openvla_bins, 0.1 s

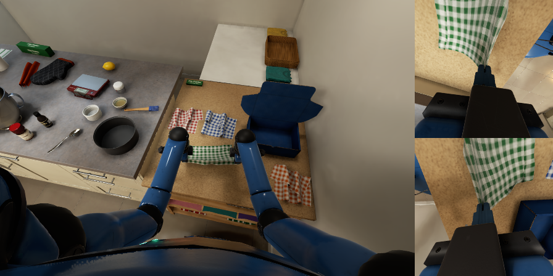R 147 114 908, 0 51 86, 2 -86 51, 2. L -112 107 914, 0 51 86, -2 86 -51, 2. Base. Head 7 56. Camera 948, 0 -56 -83

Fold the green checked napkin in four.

128 121 120 131 128 128 4 128 121 120 131 130 131 3 128 128 128 128 128
